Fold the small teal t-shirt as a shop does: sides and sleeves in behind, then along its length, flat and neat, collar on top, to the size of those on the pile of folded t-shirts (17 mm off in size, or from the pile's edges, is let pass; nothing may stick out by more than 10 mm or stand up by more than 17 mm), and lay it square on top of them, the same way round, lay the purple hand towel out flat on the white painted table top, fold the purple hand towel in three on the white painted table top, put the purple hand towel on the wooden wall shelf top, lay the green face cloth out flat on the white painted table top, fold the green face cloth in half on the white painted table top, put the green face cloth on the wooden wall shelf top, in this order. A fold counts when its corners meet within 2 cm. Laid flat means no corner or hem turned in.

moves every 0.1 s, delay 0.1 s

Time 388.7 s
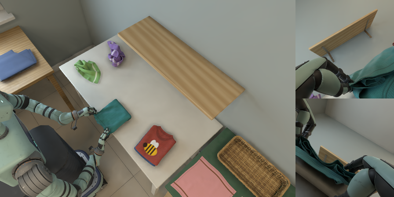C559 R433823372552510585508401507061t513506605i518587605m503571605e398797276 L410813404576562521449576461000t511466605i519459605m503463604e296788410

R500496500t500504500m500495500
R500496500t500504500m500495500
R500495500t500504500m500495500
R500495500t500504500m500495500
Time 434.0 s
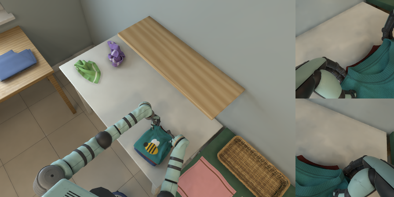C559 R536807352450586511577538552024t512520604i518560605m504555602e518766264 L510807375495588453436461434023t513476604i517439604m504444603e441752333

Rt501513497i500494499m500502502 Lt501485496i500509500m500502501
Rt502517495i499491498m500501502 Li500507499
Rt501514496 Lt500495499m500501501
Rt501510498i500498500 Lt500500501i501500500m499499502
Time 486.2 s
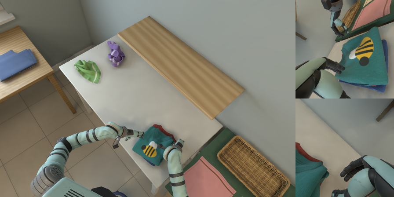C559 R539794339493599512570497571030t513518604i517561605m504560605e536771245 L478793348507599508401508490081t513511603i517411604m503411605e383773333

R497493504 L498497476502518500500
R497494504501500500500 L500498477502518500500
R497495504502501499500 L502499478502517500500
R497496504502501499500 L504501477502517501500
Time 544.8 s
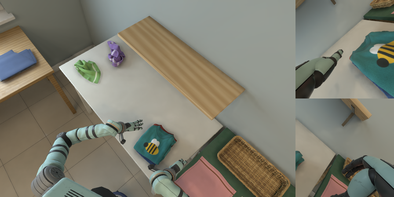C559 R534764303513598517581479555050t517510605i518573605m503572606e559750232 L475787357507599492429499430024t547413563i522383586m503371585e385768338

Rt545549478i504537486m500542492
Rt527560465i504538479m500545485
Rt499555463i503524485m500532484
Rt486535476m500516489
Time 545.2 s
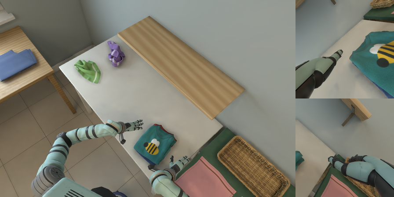C559 R534764303513598517581479555035t562570573i522614587m503619594e559750232 L475787357507599492429499430024t547413563i522382585m503371585e385768338

Rt486517489i501506494m500508492
Rt494505497m500506494
R499498500501501501500t496502500 L500499499500499499500
R499498502502501503500 L501499498499497497500
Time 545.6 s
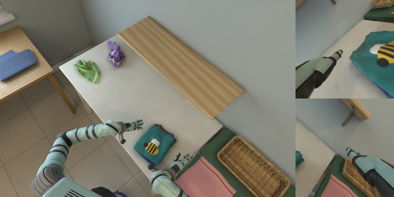C559 R534764303513598518581479555026t549586563i523620582m503629586e559750232 L475787357507599492429500430024t547413563i522382585m503371585e385768338

R498499505504502506500 L503498497496495495500
R497500507505503510500t499501499 L505499497494492493500
R496500509506504512500 L507500497493490491500
R495501511508504513500 L507499496492488490500
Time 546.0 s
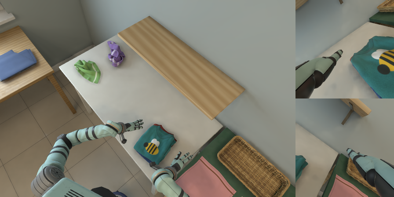C559 R533764306502597523585486551025t547587563i523620582m503629585e557755232 L477787357517598487436500423024t547413563i522382585m503371585e385770336

R495502511508504514500 L507499496492488490500
R496503511508505514500 L506500496492488490500e504515486
R495504511508505514500 L506500496492488489500
R495505510508504514500 L506500496492488489500
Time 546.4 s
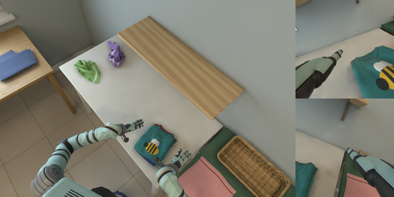C559 R530766313481592535590502543025t547587562i523620582m503629585e546769233 L481787355537590479453498412024t547413563i522382585m503371585e386777329

R495505510508504513500 L506500497492488489500
R495506510510505512500 L506501497493490488500
R494507509513505510500 L505501497493491487500
R493509509515505507500 L505501497493492486500
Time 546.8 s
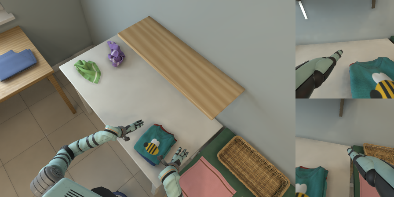C559 R527769318467580550591514539025t547587562i523620582m503629585e533781233 L485788354557579476467495406024t547413563i522382585m503371585e387783322

R493511509516505506500 L504502497494493485500
R494513508516506505500 L504502497495493484500
R494516508516506505500e457521484 L504503497495494484500
R494518509516506506500e465516481 L504504498495494484500
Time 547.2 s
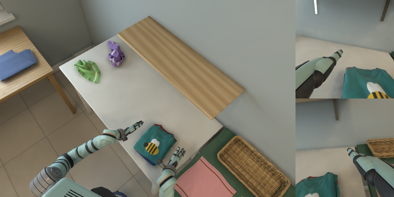C559 R525775323465563569593513534025t547587562i523620582m503629585e513792227 L487789353576561476475493403024t547413563i522382585m503371585e385789313

R493519509516506506500e471512480 L505504498495493484500
R493520508517506506500e473509479 L505505497494493484500
R493522508517506505500e475507481 L504505497494493484500
R493523508517505505500e477506484 L504507497495494484500
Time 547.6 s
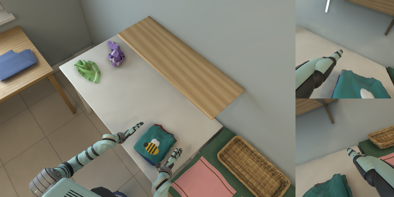C559 R522784328468541585595514529025t547587562i523620582m503629585e502797218 L490790353590539480483489402024t547413563i522382585m503371585e386794301

R493525508517504505500e480504487 L504509496496495484500
R494528508516504505500e482502490 L504512496496496485500
R494528507515504504500e483501495 L504514496496497486500
R494523505512503503500e485501499 L502513497497497489500
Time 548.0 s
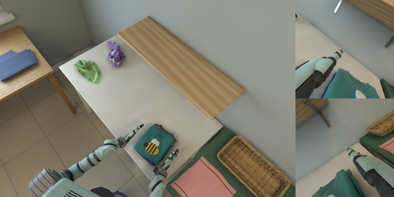C559 R520796332471517594595515527025t547587562i523620582m503629585e494798214 L492795352597516484486487402024t547413563i522382585m503371585e386796294

R495515503509501502500e487500502 L501509497498498493500
R498507500e493499501 L501503498499499496500
Re498500501
hold
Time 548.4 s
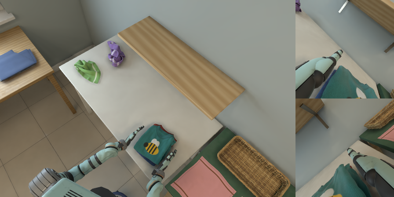C559 R518800333471509595595514527025t547587562i523620582m503629585e490798214 L492798351599509486487486402024t547413563i522382585m503371585e386796292

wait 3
L500499499
R499500499 L500500498
R499502499501499499500e506500499 L500501498501500500500
R499503500502498499500 L501503498502500499500
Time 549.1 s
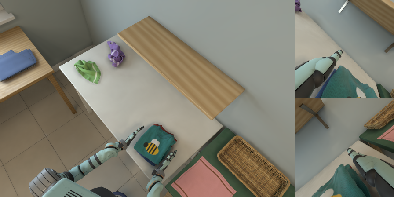C559 R518800333471509595595514527025t547587562i523620582m503629585e491798213 L492798351599509486488486402024t547413563i522382585m503371585e386796292

R498503500501498499500 L502503498
R497503499501497499500 L502503497501501499500
R497503499502497499500 L502503496502501499500
R497503500502497499500e507500499 L502503497
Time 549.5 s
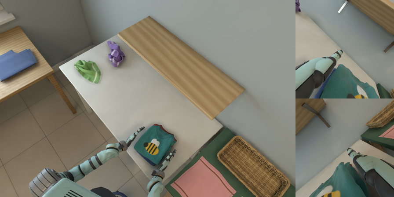C559 R517802333468507594594512531025t547587562i523620582m503629585e493798213 L493800350599508486487488402024t547413563i522382585m503371585e386796293

R496503500501497499500 L503502496501501499500
R497502500501498499500 L503502496501501499500
R497501501501498499500 L503502496501500499500
R496500501501498499500e507499501 L503501496501500499500
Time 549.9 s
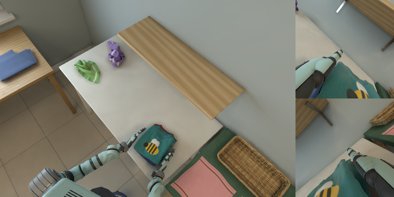C559 R516804333465506593593510535025t547587562i523620582m503629585e494798213 L495802349599507485486490402024t547413563i522382585m503371585e387796293

R496499501501498500500 L503499495501501499500
R495499502 L504499495
R495499502 L504499496
R495498502 L503499496
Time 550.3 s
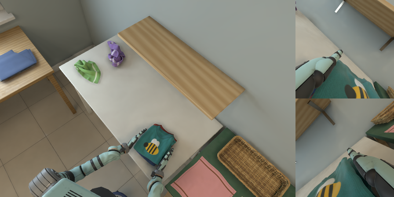C559 R514804334462505593592509537025t547587562i523620582m503629585e495798214 L496803347599506484485491402024t547413563i522382585m503371585e388796292

R496498503 L503499496
R496498503e503500503 L502499497
R497498502 L502498498
hold
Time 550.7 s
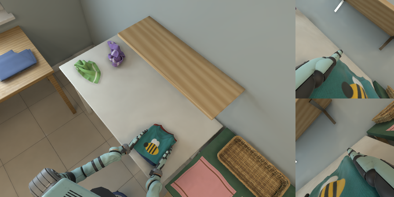C559 R512804336463505593592509537025t547587562i523620582m503629585e495798215 L498803346599506484485491402024t547413563i522382585m503371585e389797291

R499498500m500499501
hold
hold
Rm500499501
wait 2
Rm500499501
hold
L500499498
R498498500 L501499498500499500500
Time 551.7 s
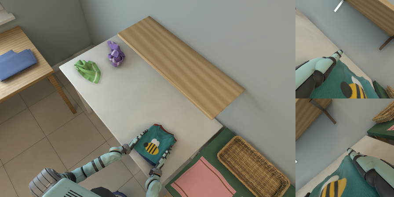C559 R512804336462505593592509537024t547587562i523620582m504628586e495798215 L498803346599506484485491402024t547413563i522382585m503371585e389797291

R498498500500500499500e501500501 L502498498
R498498500500501499500m500501500e500500502 L502498498500499500500
R498498501 L502498498
R498498501 L501498498500498500500
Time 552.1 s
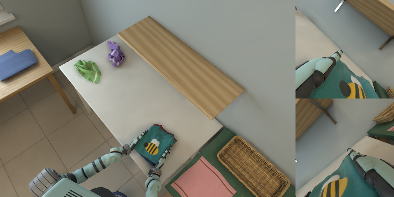C559 R511804337463506593593508536025t547587562i523620582m504629586e495798216 L499803346599506486486491401024t547413563i522382585m503371585e391797289

R498498501500501500500m500500499 L501498499
Rm500501498
hold
Rm500501498
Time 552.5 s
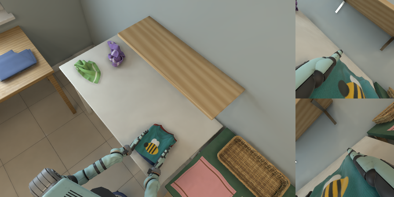C559 R511804337464506593593508535024t547587562i523620582m504628587e494798216 L499802346599506487488491401024t547413563i522382585m503371585e392798287

hold
Rm500501499
Rm500502497
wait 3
R501498498 L498499500
R503498496m500502497 L497498502
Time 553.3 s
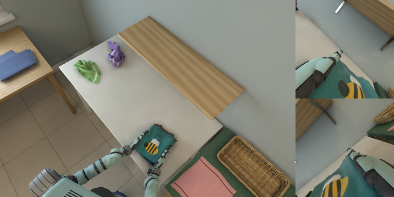C559 R511804337464506593593508535024t547587562i523620582m504627588e494798216 L499803346599506487488491401024t547413563i522382585m503371585e392798287

R505498495 L495498503500500499500
R506498494 L493498504
R507498493 L492498505
R507497493500501501500 L492497505
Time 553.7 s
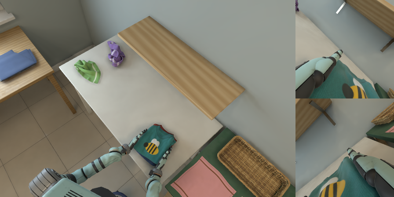C559 R514803335464506593593508535024t547587562i523620582m504627589e497798214 L496802348599505487488491401024t547413563i522382585m503371585e389797290

R507495494499502501500 L493495505499500501500
R506493495498502501500 L493493504498500502500
R505492495498502502500e516498496 L493492503
R505491495e517498496 L494492503499501501500
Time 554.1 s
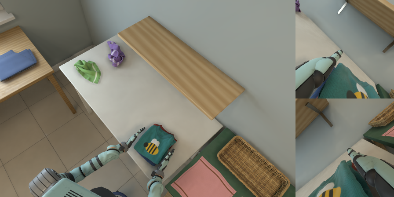C559 R517801333467508594594512532024t547587562i523620582m504627589e502797211 L493800350599507487488489401024t547413563i522382585m503371585e387797291

R503492497499501501500e514498498 L495492503499501501500
R502494498e511498499 L497494502499500501500
Re507499500 L498496500
R500498499500501500500
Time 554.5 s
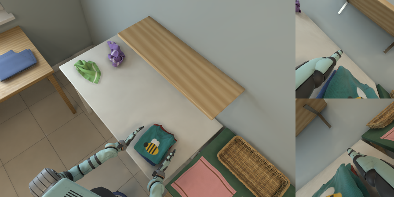C559 R518799332468508594594513531024t547587562i523620582m504627589e507797210 L492798351599508486487487402024t547413563i522382585m503371585e386796292

R500498499
hold
hold
R501491497e513497499 L498490500501501503500
R502481495e524494497 L496480501503502507500
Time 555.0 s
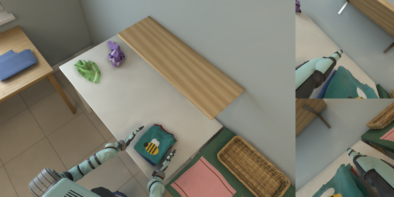C559 R518799332469508595594513530024t547587562i523620582m504627589e509796210 L492798351599509486487487402024t547413563i522382585m503371585e385796292

R503473494 L495470502504502511500
R504469493501499499500 L493465503506503514500
R504471493 L490467504508504515500
R503476495 L489472504509504514500
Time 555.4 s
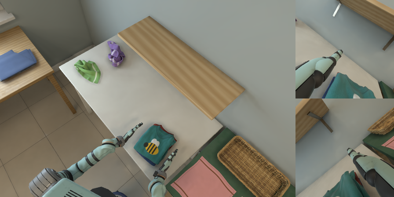C559 R520787329468508594594512531024t547587562i523620582m504627589e519793209 L489786352595527483485492401024t547413563i522382585m503371585e385795298

R503481496501500499500 L489477504511505513500
R502484497502500499500 L489480504513507511500
R502485497502500499500 L489482504514507510500
R502486497 L488483505514507511500
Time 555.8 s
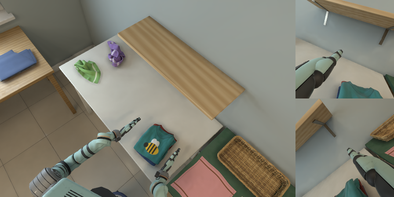C559 R521780328468507595594511531024t547587562i523620582m504627589e523792209 L484777354586548483477506403024t547413563i522382585m503371585e379789310

R502487497501500499500 L487485505513507511500
R502489497 L487486505513507510500e482477526
R502490498502500499500 L487487504514507510500
R502491498 L486488504514507510500
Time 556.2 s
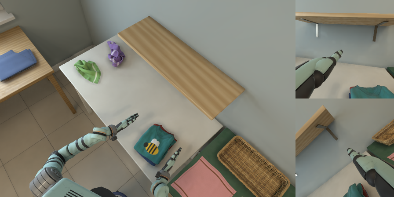C559 R522775327468506595595509531024t547587562i523620582m504627589e526790209 L478772357575564486465521409024t547413563i522382585m503371585e372779321

R502492498501500499500 L486490505513507510500
R502493499501500499500 L486491505513507510500
R502494500501500499500 L485492505513506510500
R502495500501500499500 L486494505512506510500
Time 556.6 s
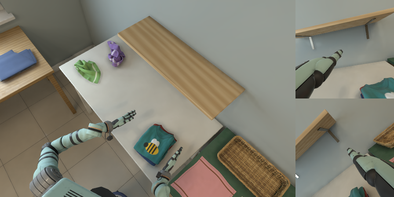C559 R523772327468505595595507531024t547587562i523620582m504627589e527790209 L471769360563577494452533419024t547413563i522382585m503371585e364770328

L489496504510505508500
R501498499501500500500 L492497502507503505500
L495498500503502503500
L498499499501501501500
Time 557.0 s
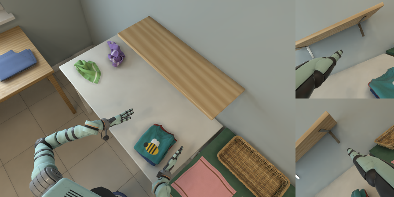C559 R523771327468504595595506531024t547587562i523620582m504627589e527790209 L466768362554584501443537426024t547413563i522382585m503371585e360764330

L500499499
hold
hold
R501494499502499498500 L500498499
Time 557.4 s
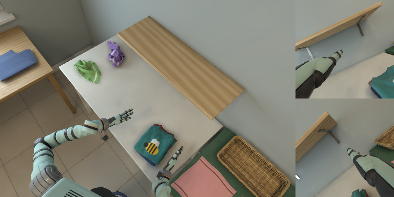C559 R524772327468504595595506531024t547587562i523620582m504627589e527790209 L466768362554584501443537427024t547413563i522382585m503371585e360764330

R503484498507498495500
R503470496512496491500e508496498
R501458494517493487500e517491498
R495450490520488482500e522487497
